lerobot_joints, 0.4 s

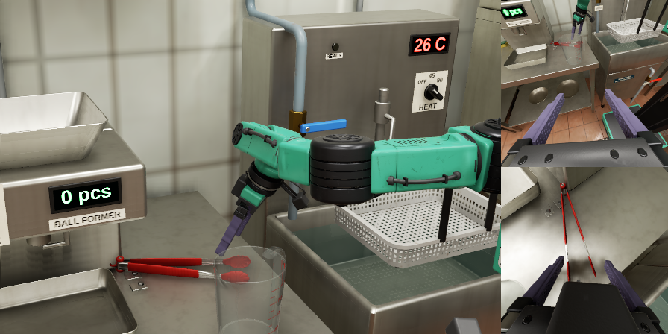R joints 91 3 99 93 -70 -65 -57, 339 -580 77, 30 -30 -91, -70 -71 0, 80. L joints 46 54 -42 118 116 -70 130, 403 25 184, -15 -83 -53, -98 18 -1, 80. Torso joints 779. Camera 804 475 686, -40 -84 -37, -91 42 3
{"right_j1.pos": 91.4, "right_j2.pos": 2.6, "right_j3.pos": 99.4, "right_j4.pos": 92.7, "right_j5.pos": -69.9, "right_j6.pos": -65.3, "right_j7.pos": -56.7, "right_grip.pos": 100, "left_j1.pos": 46.4, "left_j2.pos": 54.4, "left_j3.pos": -41.7, "left_j4.pos": 118.4, "left_j5.pos": 116.0, "left_j6.pos": -70.2, "left_j7.pos": 130.1, "left_grip.pos": 100, "t1.pos": 779.0}

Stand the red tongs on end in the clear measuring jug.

{"right_j1.pos": 91.0, "right_j2.pos": 6.0, "right_j3.pos": 99.3, "right_j4.pos": 88.6, "right_j5.pos": -67.0, "right_j6.pos": -69.5, "right_j7.pos": -68.6, "right_grip.pos": 100, "left_j1.pos": 46.4, "left_j2.pos": 54.4, "left_j3.pos": -41.7, "left_j4.pos": 118.4, "left_j5.pos": 116.0, "left_j6.pos": -70.2, "left_j7.pos": 130.1, "left_grip.pos": 100, "t1.pos": 779.0}
